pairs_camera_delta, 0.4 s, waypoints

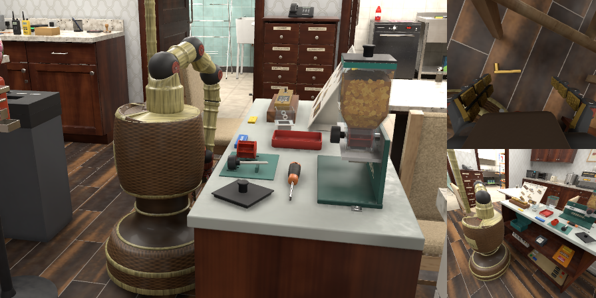R -89 261 2491, 1 82 58, 97 -16 20, 132. Base. Camera 1241, 0 -94 -33

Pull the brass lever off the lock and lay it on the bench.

position x=-48 y=+109 z=+57 rotation rx=+8.1 ry=-3.2 rz=+6.4 | base forward=+0 left=+0 turn_left=+0.0
